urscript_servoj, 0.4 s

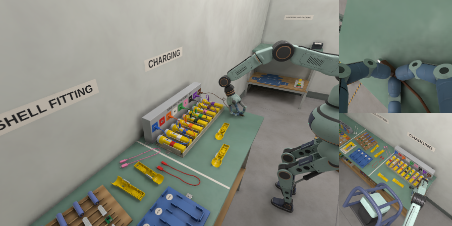R joints -17 60 65 10 79 18, 449 202 5, -54 5 -84, 84 -7 -54, 8, tips 0 -16 132, 9 4 132, -9 4 133. Torso joints 268. Base. Camera 207 1292 679, 52 -67 -53, -80 -59 -4
servoj([-0.2978, 1.0410, 1.1313, 0.1715, 1.3709, 0.3093])
rq_move(241)
set_thumb([0.000, -0.016, 0.132])
set_index([0.009, 0.004, 0.132])
set_middle([-0.009, 0.004, 0.133])
set_torso([0.268])
set_base([0.000, 0.000, 0.0000])

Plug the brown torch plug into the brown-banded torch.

servoj([-0.2978, 1.0477, 1.1285, 0.1723, 1.3714, 0.3094])
rq_move(255)
set_thumb([0.000, -0.012, 0.131])
set_index([0.003, 0.002, 0.130])
set_middle([-0.003, 0.002, 0.130])
